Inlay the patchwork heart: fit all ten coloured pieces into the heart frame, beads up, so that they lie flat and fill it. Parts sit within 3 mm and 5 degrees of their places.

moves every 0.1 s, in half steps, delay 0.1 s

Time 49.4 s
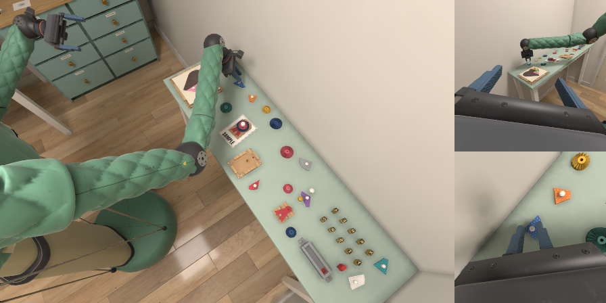C568 R517723439552585496493500400026e469678315 L355667448599507487486537408110e250699345

R503516497
R503520497
R503520497
R501520496
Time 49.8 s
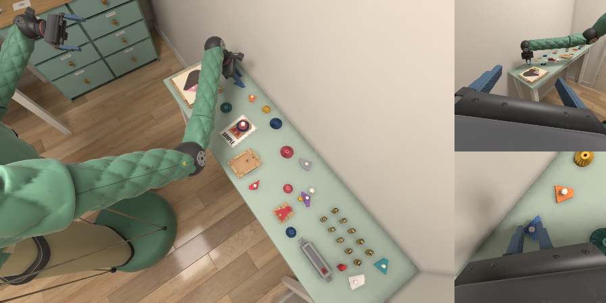C568 R518727439552585496493500400026e468678315 L355667448599507487486537408110e250699345

R500520497
R500512497
R500506497
hold
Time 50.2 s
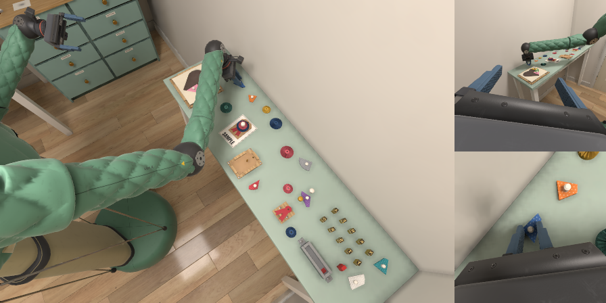C568 R518731438552585496493500400026e467679315 L355667448599507487486537408110e250699345

hold
R500496497499502501480
hold
hold
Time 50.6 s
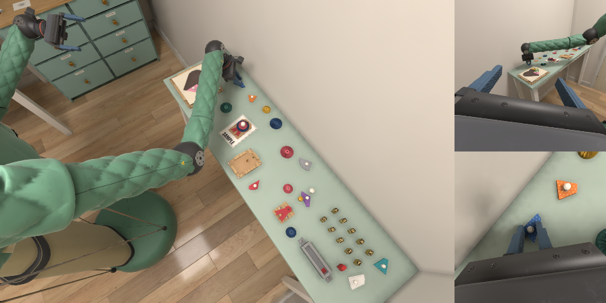C568 R517731439551586495492499400014e467679316 L355667448599507487486537408110e250699345

hold
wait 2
R503484497501498499500
R501470499501496499500e513490503
R499470499501486501500
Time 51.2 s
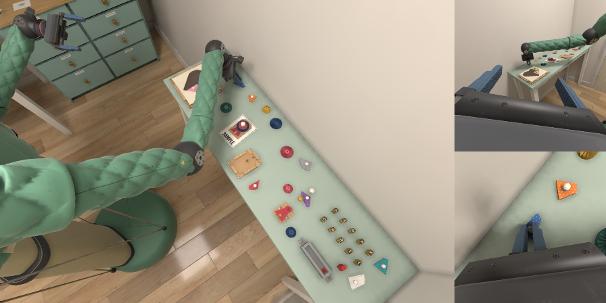C568 R518730439552585496493500400012e467679316 L355667448599507487486537408110e250699345

R497478500500476500500
R497484500500466500500
R496480502500462500500
R493480502501460501500
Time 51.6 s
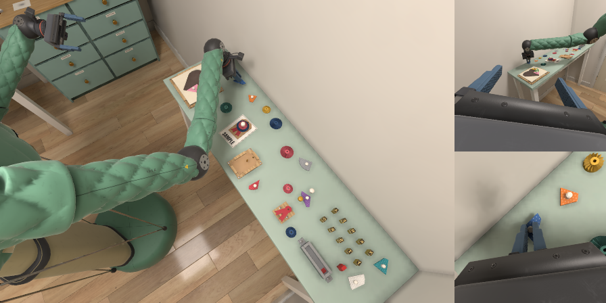C568 R517725439552585504508500400012e471679311 L355667448599507487486537408110e250699345

R490482502500460500500
R489484501500460500500
R486484501500460500500e527490476
R486486501501460501500e528488477
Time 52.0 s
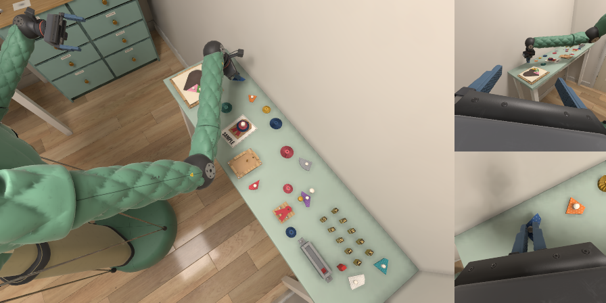C568 R515722440549585519537500407012e476679303 L355667448599507487486537408110e250699345

R486486501500460500500
R483488501499460501500
R482488500501462501500
R480488498501460501500
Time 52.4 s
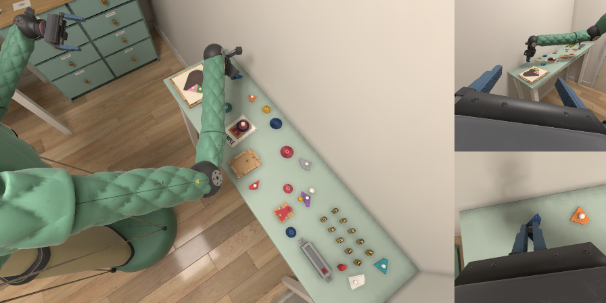C568 R512720441541586531562499421012e482677297 L355667448599507487486537408110e250699345

R480490498500460500500
R479490500500460500500
R480492498500460500500
R480494498501460501500
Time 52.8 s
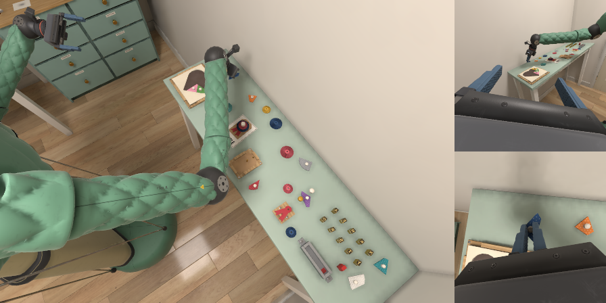C568 R508718441531585542582499443012e487675291 L355667448599507487486537408110e250699345

R479492497501460501500
R476494497500460500500e527478494
R479496497500460500500
R479494497499460501500
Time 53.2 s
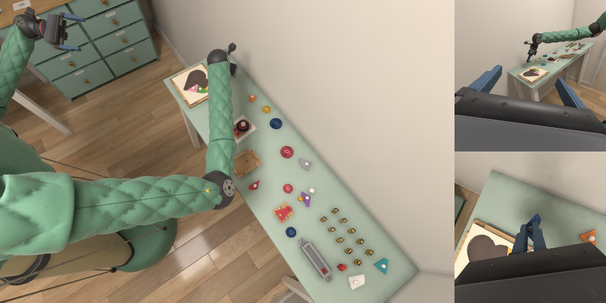C568 R503717441517585549595499468012e492671287 L355667448599507487486537408110e250699345

R477494496499460501500
R477494496500460500500
R477498496501460501500
R477496496501460501500
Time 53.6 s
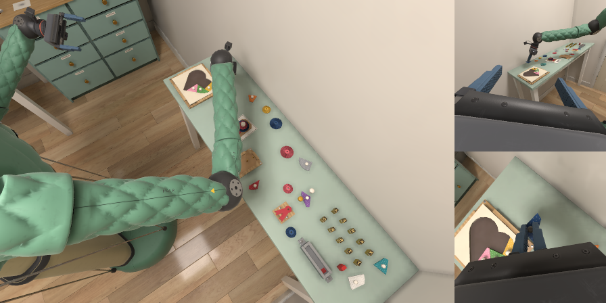C568 R497717441501586552600499501012e498666286 L355667448599507487486537408110e250699345

R478496494500460500500
R477496493500460500500
R477498493500460500500
R478496494500460500500
